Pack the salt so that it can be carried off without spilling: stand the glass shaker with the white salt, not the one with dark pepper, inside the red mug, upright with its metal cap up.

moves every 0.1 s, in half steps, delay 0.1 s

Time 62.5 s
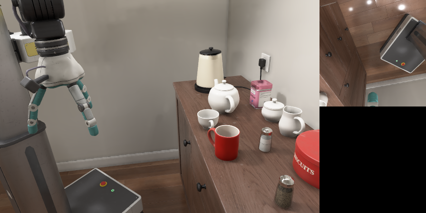C525 R446558366500600500424500565142t500418647i571541647m429541647e433496388

hold
R514500502496498498500t500504500i497498500m503498500
R534500503490494494500t500507500i494497500m506496500
R558498509482490490500t500510500i491495500m509495500
R578494512474488485500t500510500i491495500m509495500
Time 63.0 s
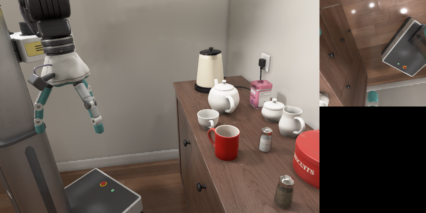C525 R452558366504600493422507562134t500425647i565538647m435537647e437496392

R592490518470486483500t500509500i491495500m509495500
R598484522470484481500t500507500i491495500m509495500
R601482524472484481500t500505500i491495500m509495500
R601478526474484479500t500505500i491495500m509495500
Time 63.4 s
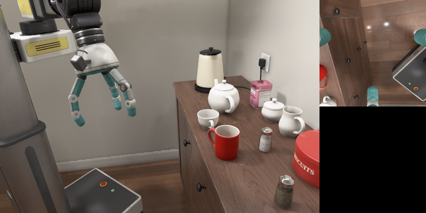C525 R472555370518595474418529550110t500435647i554531647m446531647e446496406

R601474530476484479500t500506500i491494500m509495500
R599472534476484479500t500507500i491494500m509495500
R597470536478484480500t500508500i496498500m504498500
R595470538480486480500t500508500i496498500m504498500
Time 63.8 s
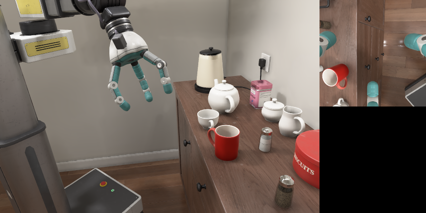C525 R493549377535586462419548534090t500443647i545525647m455526647e454496418

R595470542482486480500t500508500i497499500m503498500
R593468544484484480500t500499499i495497499m505497499
R591468546484484482500t500507499i484491497m516491497
R591470548486484482500t500499500i499500500m501500500
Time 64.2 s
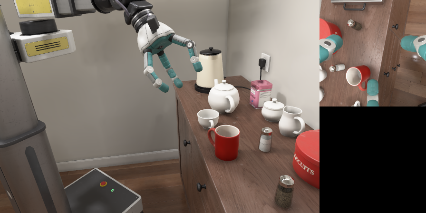C525 R511543384548576457423560521082t500448647i541524647m459524647e461496426

R591472552488486484500t500504500
R589472554490486484500i507504501m493504501
R587476558492486488500i504502500m496502500
R587482560494484490500
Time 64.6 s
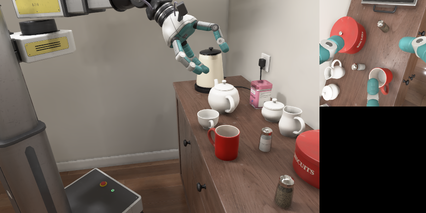C525 R532537397561566456429570506079t500451646i541524647m459524647e473496438

R587490562496484494500
R585496564498484498500
R583498568500486500500
R582498572500486500500
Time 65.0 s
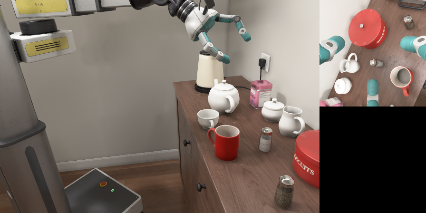C525 R550536410567564462430571497080t500452646i541524647m459524647e486496446

R571500567500486500500
R559500555500488500500
R543500541502492498500
R531498531502494498500
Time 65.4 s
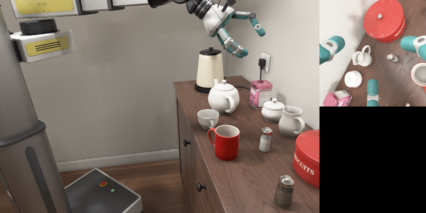C525 R562536422570564467431571492080t500452646i541524647m459524647e496496453

R516498520
R508500508
hold
hold
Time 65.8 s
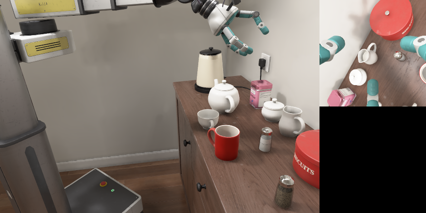C525 R565536425570564468431572491080t500452646i541524647m459524647e498496454

hold
R498504500
R500512500e500512500
R500524500e500524500
R500538500e502536500
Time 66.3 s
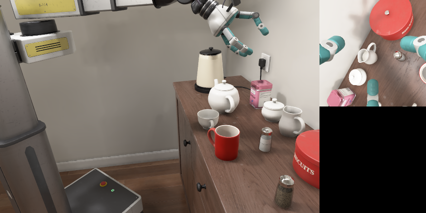C525 R565537425570564468431572491080t500452646i541524647m459524647e498499454

R500550500e502546500
R500560500e506548498
R500562500e506548498
R500556500e504546500
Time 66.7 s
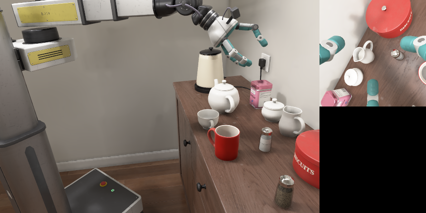C525 R565547425569565469430571492080t500452646i541524647m459524647e499509454

R500554500e502546500
R500552500e500546500
R500554500e502546500
R500552500e500546500
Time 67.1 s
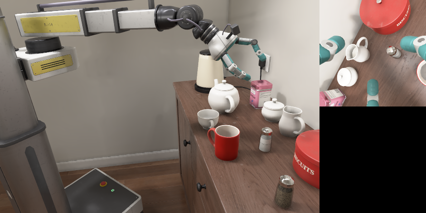C525 R565558425569565469430571492080t500452646i541524647m459524647e499519454

R498552500e500546500
R500554502e500546500
R500554502e502546500
R500554500e502546500
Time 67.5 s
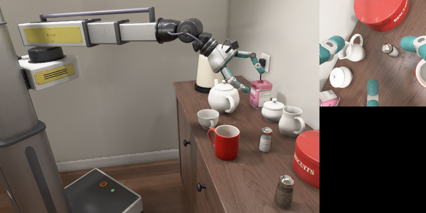C525 R565568425569565469430571492080t500452646i541524647m459524647e499529454

R500550500e500546500
R500542500e496546502
R500528500e496534502
R500512500
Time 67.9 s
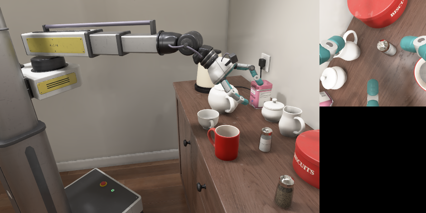C525 R565577425570564468431572491080t500452646i541524647m459524647e498538454

hold
hold
hold
hold
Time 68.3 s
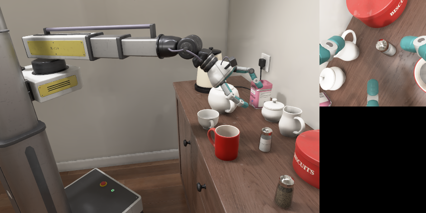C525 R565577425570564468431572491080t500452646i541524647m459524647e498538454

R502514498502500508500t500503500i497498500m503498500
R510530496506500518500t500507500i494496500m506497500
R526544491513500528500t500510500i492495500m508495500
R542552487515500534500t500511500i490494500m510494500
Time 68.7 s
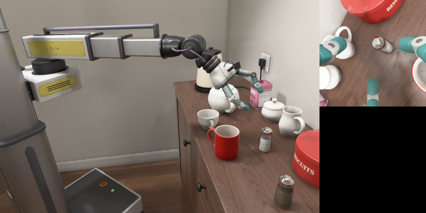C525 R567582424563572471423564494069t500457647i537521647m463522647e505538452

R554552483517498536500i494496500m506496500
R560548481517498538500t500507499i491495498m509495498
R558542483517500538500t500501500i499500500m501500500
R550536485517500538500t500503500i498499500m502499500
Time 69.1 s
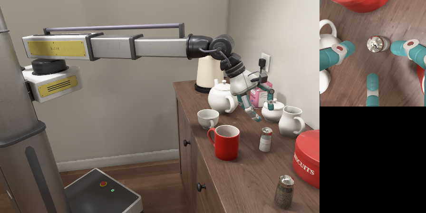C525 R576592421545587480411546499051t500466646i529517646m471517646e522538444

R532530489517500538500t500506498i493496498m507496498
R518524494517500538500t500515495i481489493m519489493
R508518498517500538500t500500501i500500501m500499501
R504512498517500538500t500496502
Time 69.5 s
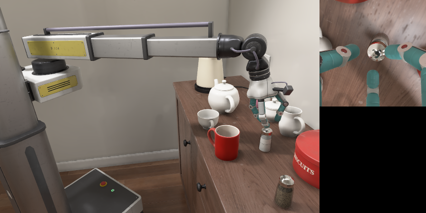C525 R582599420517598492402517503027t500476643i518510643m482510643e548538434

R502508498513500530500
R502502498510500522500m495503501
R500500500506500512500
hold
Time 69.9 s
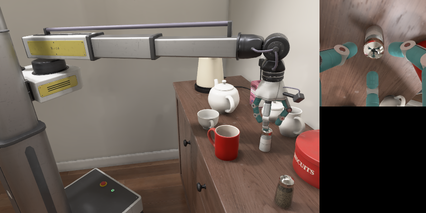C525 R582600420501600500400501504047t500468646i527516647m473515647e557538430

hold
R500500502
R500510500e502510502
R500524500e502524502
R500532500e502534500
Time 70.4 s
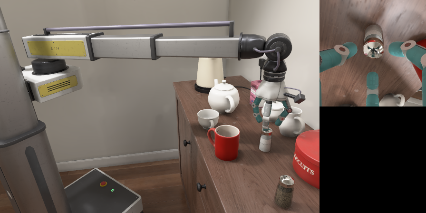C525 R582601420500600500400500504048t500468646i528516647m472516646e558540429

R500528500e502528500
R500514500
hold
hold
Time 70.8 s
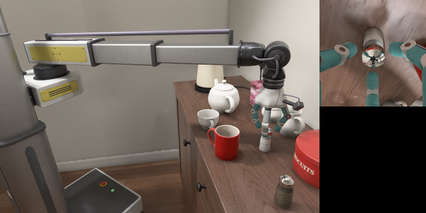C525 R582605420500600500400500504048t500468646i528516647m472516646e558544429

hold
Ri499499500
Rt500503500i496498500m503498500
Rt500504500i495497500m504498500
Rt500504500i495497500m504498500
Rt500504500i495497500m504498500
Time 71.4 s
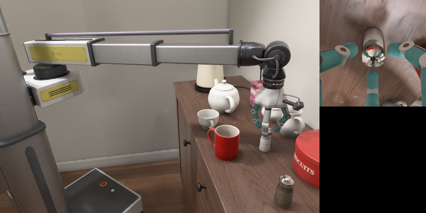C525 R582605420500600500400500504041t500471646i524514647m475514646e558544429

Rt500504500i495497500m504498500
Rt500504500i495497499m504498500
Rt500504500i495497499m504498500
Rt500504500i499499499m504498500
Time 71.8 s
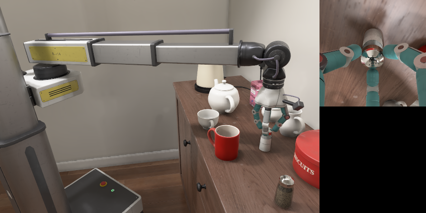C525 R582605420500600500400500504032t500475646i520512647m478512646e558544429

Rt500501500i499499500m501500500
Rt500503499i494496498m505497498
Rt500506497i489494495m508494496
Ri490495496m507495497
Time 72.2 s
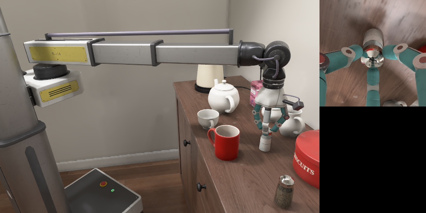C525 R582605420500600500400500504029t500477647i519511647m480512646e558544429

Ri492495496m507496497
hold
hold
hold
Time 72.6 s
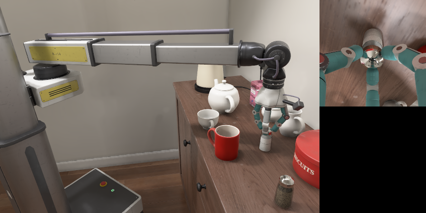C525 R582605420500600500400500504029t500477646i518511646m480511646e558544429

R500490500e502492502
R500476500e502476502
R500460500e502462502
R500446500e502456500
R500438500e502452500
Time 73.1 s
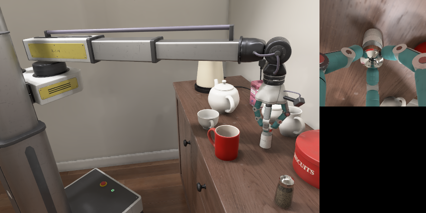C525 R582601420500600500400500504029t500477646i518511646m480511646e558540429

R500440500t500507498i491494496m509496496e500452500
R500438500m510495496e500454502
R500440500t500508497i489493495m511495495e500454502
R500438500e500454502
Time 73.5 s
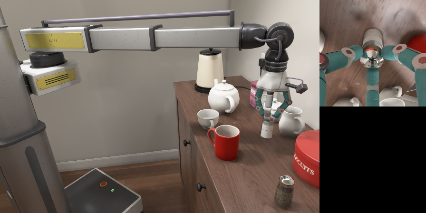C525 R582590420500600500400500504029t500477646i519511647m481511646e558527429

R498440500m510495496e500454502
R498446500e500454502
R500460500e500462500
hold
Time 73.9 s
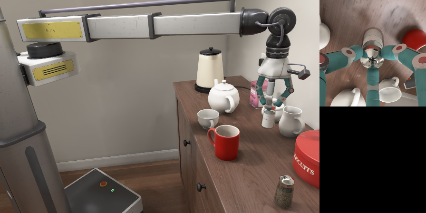C525 R582580420500600500400500504028t500477646i519511647m481511646e558517429

hold
hold
hold
hold
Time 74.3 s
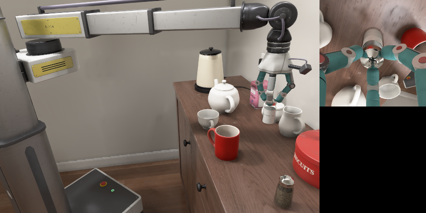C525 R582579420500600500400500504028t500477646i519511647m481511646e558517429

R478500498
R456500497500502500500
R426498494500506500500
R410498492500506500500m509494496
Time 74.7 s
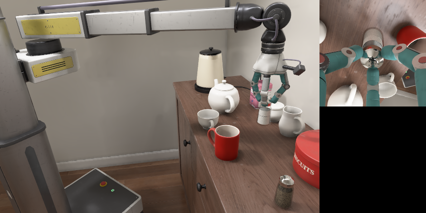C525 R574579419500600500400500506028t500477646i519511647m481511646e550517429

R400500490500506500500
R402500490500506502500
R416500492500506502500
R432500493500506500500
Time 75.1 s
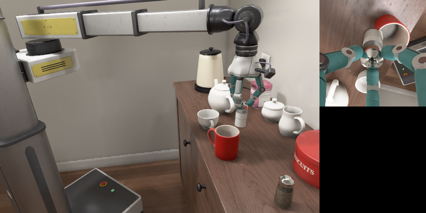C525 R554579417500600500400500510028t500477646i518511646m480511646e532517428

R452500495500504500500
R470500499
R486500498
hold
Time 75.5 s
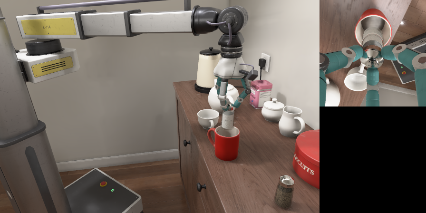C525 R547579416500600500401500512028t500477646i518511646m480511646e525517428

R498500500500502500500
hold
hold
hold
R500508500e502510500
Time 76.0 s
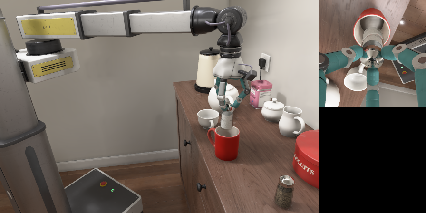C525 R547579416500600500401500512028t500477646i518511646m480511646e524517428

R500524500e502524500
R500542500e502538500
R500554500e500546500
R500560500e500548500
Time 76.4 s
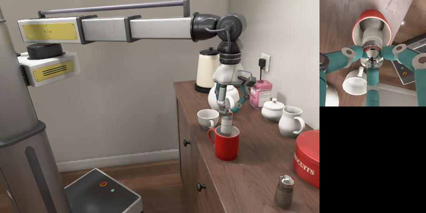C525 R547584416500600500401500512028t500477646i518511646m480511646e524521428

R500560500e500546500
R500558500e500546500
R500558500e500546500
R500554500e500546502
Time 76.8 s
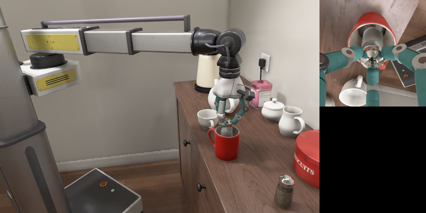C525 R547596416500600500401500512028t500477646i518511646m480511646e524534428

R500544500e500546502
R500526500e500528502
hold
hold
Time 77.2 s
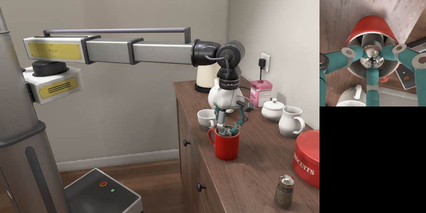C525 R547602416500600500401500512028t500477646i518511646m481511646e525540428

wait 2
Rt500507497i491494496m508495496
Rt500503499i496497499m504498499
Rt500499500i501500500m499500500
hold
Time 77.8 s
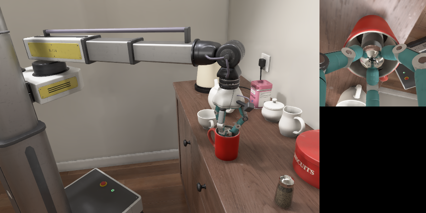C525 R547601416500600500401500512029t500476646i519511647m480511646e525540428

Rt500499500i500501500m499501500
Ri500501500m499501500
Rt500499500i501501500m498501500
hold
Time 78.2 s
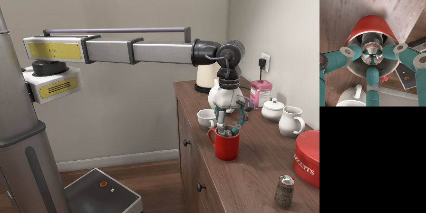C525 R547601416500600500401500512031t500475647i520512647m480511646e525540428

Rm497502501
Rm497502501
Rt500501500
Rm496502501
hold
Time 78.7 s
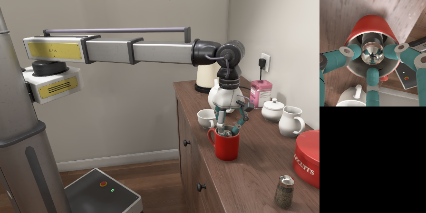C525 R547601416500600500401500512033t500475647i521512647m479512646e525540428

hold
R500492500e500492502
R500476500m496502501e500478502
R500460500e500462502
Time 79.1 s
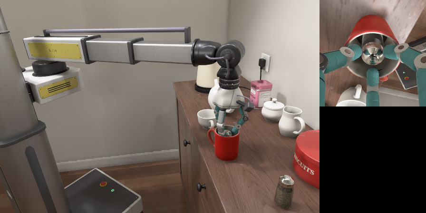C525 R547600416500600500401500512034t500475647i521512647m477513646e525538428

R500454500t500499500i502501500m501500500e500454502
R500458500e500458502
R500474500e500474502
hold
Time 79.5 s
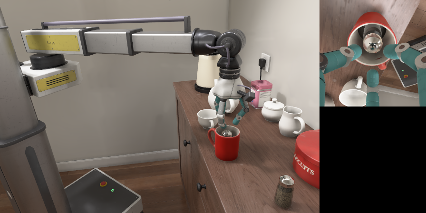C525 R547592416500600500401500512036t500474647i522513647m477513647e525530428

R500500500
hold
hold
R498498500496500492500t500498500i501501500m499501500
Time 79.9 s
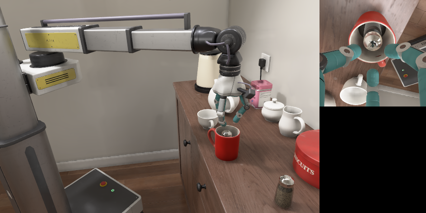C525 R547592416500600500401500512036t500474647i523513647m477513647e525530428

R496498502490500484500t500495500i504502500m496502500
R492494504486500476500t500492500i507504500m493504500
R490490506483500470500t500490500i509505500m491505500
R486484508481500466500t500489500i510506500m490506500
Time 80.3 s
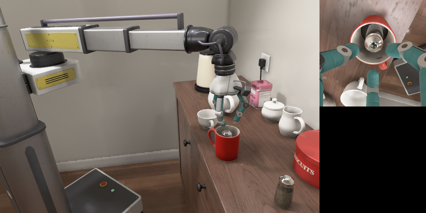C525 R547591416512599493402513512046t500468647i527516647m473516647e515530433

R482478510481498464500t500488500i511506500m489506500
R480474512481498464500t500489500i511506500m489506500
R476470512481500466500
R474464515481500466500t500496500
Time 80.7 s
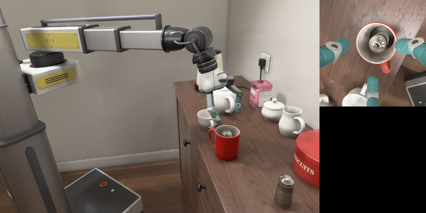C525 R544587418533593482407535509070t500456647i537522647m463521647e501530440

R470460517481500466500
R466454519481500466500
R464452519481500466500
R470458517485500472500
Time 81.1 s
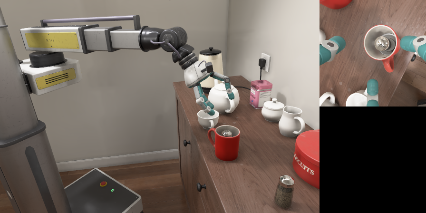C525 R538577421556577469419559502079t500452647i542524647m458524647e479530453

R478468512490500480500
R488482506494500488500
hold
hold
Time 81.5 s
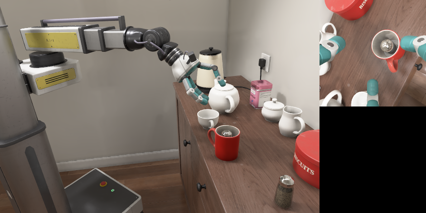C525 R534571423565567464427569497080t500452647i542524647m458524647e472530457

hold
hold
hold
hold
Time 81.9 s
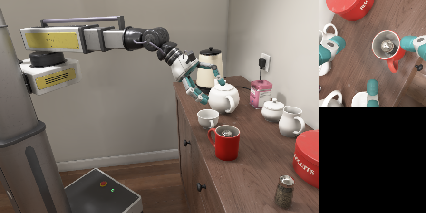C525 R534571423565567464427569498080t500452647i542524647m458524647e472530457

hold
hold
hold
hold
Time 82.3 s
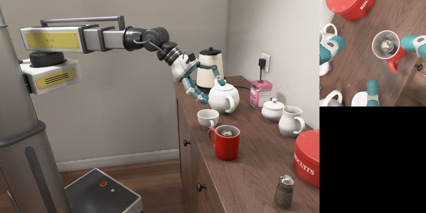C525 R534571423565567465427569498080t500452647i542524647m458524647e472530457

done
